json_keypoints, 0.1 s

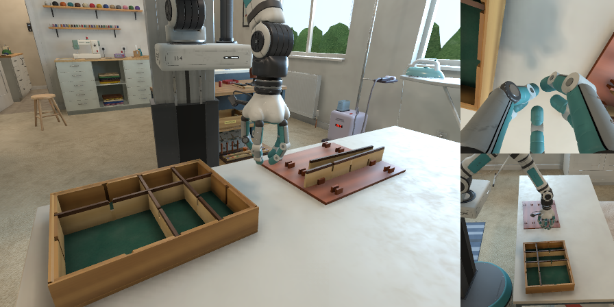R 582 80 112, 1 -4 -100, 39 92 -3, 26, tips 0 -10 147, 19 -6 146, 15 21 146, -16 22 146, -19 -6 147. Base. Camera 1113 -178 366, -87 29 -39, 31 95 0
{"arm": {"points": [579.9, 83.9, 231.5, 572.5, 58.5, 112.2, 590.6, 100.6, 110.9], "thumb": [0.0, -9.6, 146.9], "index": [19.3, -6.4, 146.4], "middle": [15.4, 21.4, 146.3], "ring": [-15.8, 21.6, 146.4], "little": [-19.3, -6.1, 146.5]}, "base": [0.0, 0.0, 0.000]}

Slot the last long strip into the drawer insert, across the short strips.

{"arm": {"points": [575.3, 142.6, 231.5, 562.9, 120.8, 111.9, 589.9, 157.7, 111.2], "thumb": [0.0, -9.5, 146.9], "index": [20.0, -6.3, 146.9], "middle": [15.4, 21.3, 146.3], "ring": [-16.0, 22.1, 145.9], "little": [-19.4, -6.2, 146.5]}}
